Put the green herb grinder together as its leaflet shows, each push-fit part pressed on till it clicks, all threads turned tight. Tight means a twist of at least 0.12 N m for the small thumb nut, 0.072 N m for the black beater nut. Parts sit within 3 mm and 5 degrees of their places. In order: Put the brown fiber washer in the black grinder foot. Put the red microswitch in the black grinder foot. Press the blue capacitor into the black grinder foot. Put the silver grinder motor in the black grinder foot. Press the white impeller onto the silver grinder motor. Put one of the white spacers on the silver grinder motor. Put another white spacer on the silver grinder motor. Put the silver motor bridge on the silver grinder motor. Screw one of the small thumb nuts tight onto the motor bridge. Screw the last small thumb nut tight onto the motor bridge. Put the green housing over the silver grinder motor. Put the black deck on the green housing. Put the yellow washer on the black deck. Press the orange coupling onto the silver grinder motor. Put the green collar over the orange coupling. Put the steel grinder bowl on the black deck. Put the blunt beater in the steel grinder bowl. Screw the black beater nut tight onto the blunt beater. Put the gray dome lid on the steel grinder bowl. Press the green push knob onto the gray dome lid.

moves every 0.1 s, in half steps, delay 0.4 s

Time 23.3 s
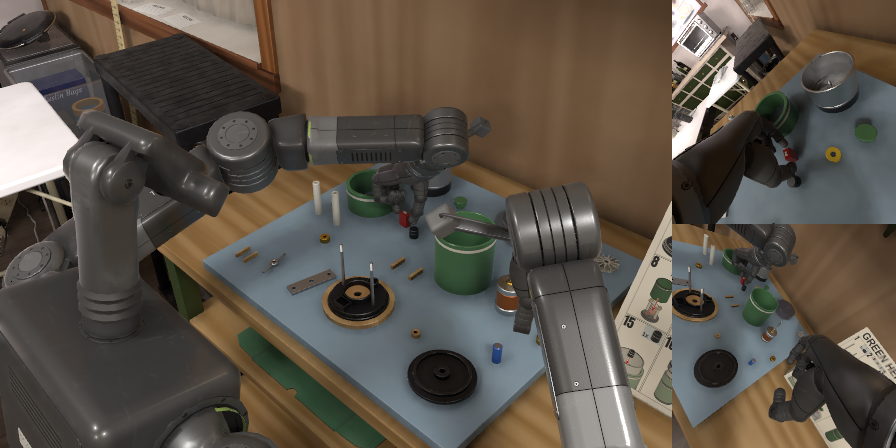C536 R544637398500600500534500594025t517519606i516575608m506544574r490540566l479539559e540638315 L518672498500600500561500421015t515474624i515433626m506456575r490460566l479461560e454625476

L496498500t500495500i500506500
hold
Lt501495500i501506500
Lt500496500i501506500
Lt501500500i500503499
Lt501488496i502514495m500500498r500499498l500499499
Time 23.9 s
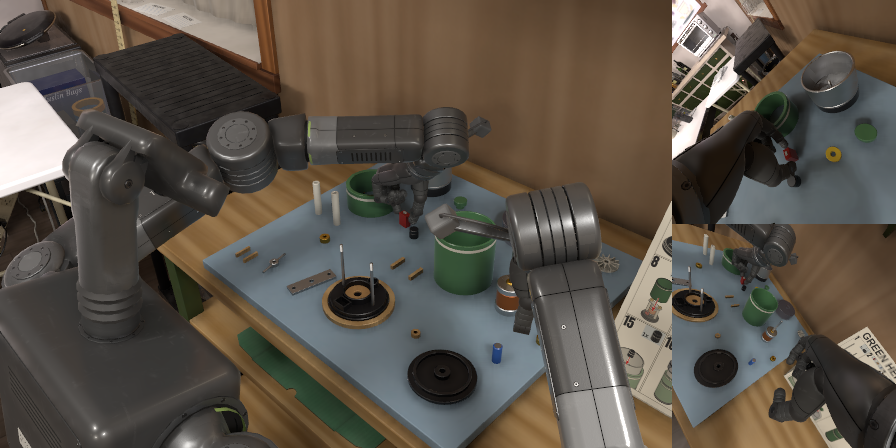C536 R544637398500600500534500594025t517519606i516575608m506544574r490540566l479539559e540638315 L518672498500600500561500421011t515472624i515436626m507457575r490460566l479461560e454625476

Lt503475490i505525488m500500497r500500497l501500497
Lt504465484i507532483m500500497r500500497l501500497
Lt504467485m500500497r500500497l501500497
Lm500500497r500500497l500500497
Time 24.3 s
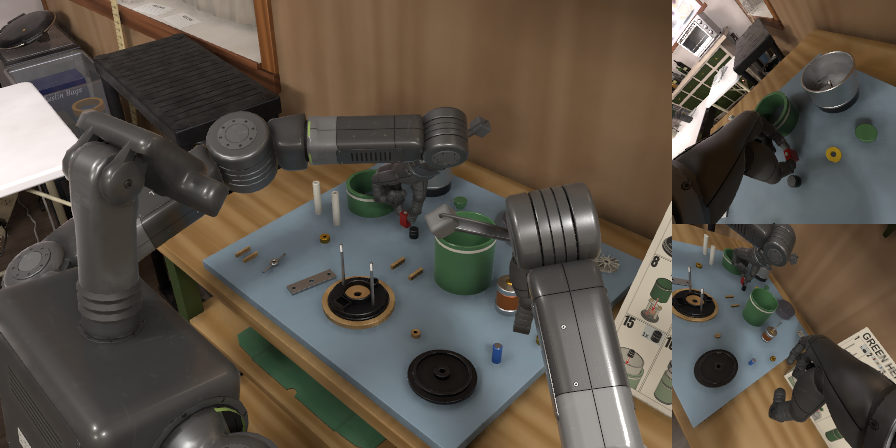C536 R544637398500600500534500594025t517519606i516575608m506544574r490540566l479539559e540638315 L518672498500600500561500421006t515470624i516441625m507456574r490460566l479461559e454625476

Lm500500497r500500497
Lm500500497r500500497l500500498
Lm500500497r500500497l500499498
L496494500
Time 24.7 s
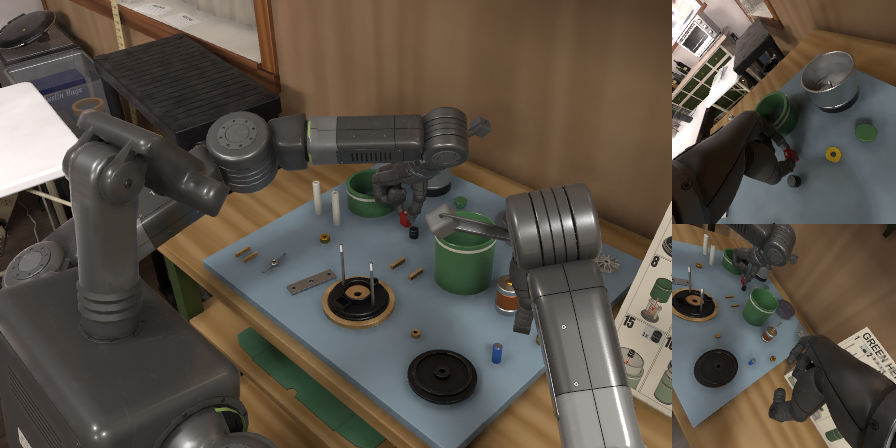C536 R544637398500600500534500594025t517519606i516575608m506544574r490540566l479539559e540638315 L518672498500600500561500421004t515468624i516441625m507456570r490460562l479461556e454625476

L496480498500498500500m500500497r499499498l500499498
L494460494
L487446479e493462488
L476438463500498500500m500499498r500498499l500499499e483436487
